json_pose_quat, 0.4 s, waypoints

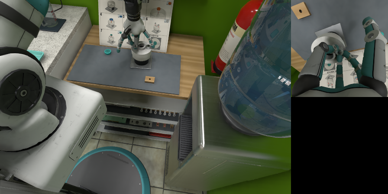R 649 34 126, 1 1 -100, 83 55 2, 17, tips 0 -17 146, 89 -29 145, 10 13 147, -9 13 146, -91 -30 145. Base. Camera 2 -266 704, 52 19 -83, 36 -93 2
{"arm": {"position": [0.649, 0.034, 0.126], "rotation": [0.001, 0.473, 0.881, 0.008], "gripper": 0.017, "thumb": [0.000, -0.017, 0.146], "index": [0.089, -0.029, 0.145], "middle": [0.010, 0.013, 0.147], "ring": [-0.009, 0.013, 0.146], "little": [-0.091, -0.030, 0.145]}, "base": [0.000, 0.000, 0.000]}

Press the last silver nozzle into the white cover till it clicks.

{"arm": {"position": [0.649, 0.034, 0.127], "gripper": 0.023, "thumb": [0.000, -0.020, 0.145], "middle": [0.012, 0.017, 0.146], "ring": [-0.012, 0.016, 0.145]}}
